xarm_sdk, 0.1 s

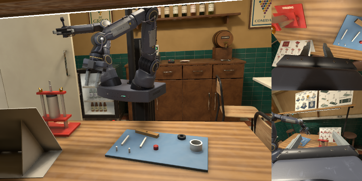R 271 -355 559, 70 71 -7, 71 -70 -3, 110. L 520 134 277, 27 -10 -96, -28 94 -17, 44. Base. Camera 1225 879 491, -80 -55 -25, -55 83 -5
right.set_servo_cartesian([271.4, -355.2, 559.1, -156.8, -85.7, 22.1])
right.set_gripper_position(850)
left.set_servo_cartesian([519.6, 134.2, 277.3, -169.7, 13.1, -160.8])
left.set_gripper_position(343)
base.move(0.0, 0.0, 0.0)

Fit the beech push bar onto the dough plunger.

right.set_servo_cartesian([271.3, -354.8, 559.2, -158.3, -85.7, 23.5])
left.set_servo_cartesian([510.8, 167.2, 263.5, -163.9, 11.1, -152.1])
base.move(-0.1, 0.1, 0.0)
